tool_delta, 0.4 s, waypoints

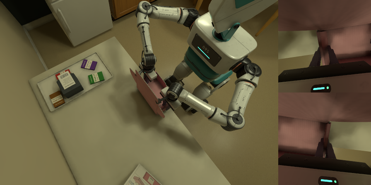R 63 1013 502, -1 100 -1, -55 0 83, 9. L 184 994 317, 0 100 0, -55 0 83, 26. Base. Camera 1808, 1 92 38, 100 -1 0

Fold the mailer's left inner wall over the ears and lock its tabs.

R497501509500499499491 L500492507500499500474 B500500500
